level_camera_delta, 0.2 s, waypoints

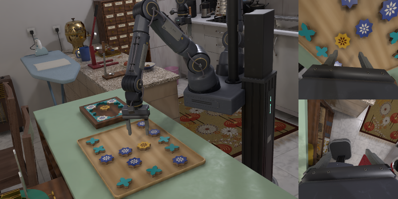R 181 377 1986, 0 100 0, 64 0 77, 110. L -114 627 1227, 0 100 0, -98 0 19, 67. Base. Camera 694, -4 36 93, 99 11 0

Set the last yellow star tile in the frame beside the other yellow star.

R500500500500500500500 L512505474499497500500 B500500500
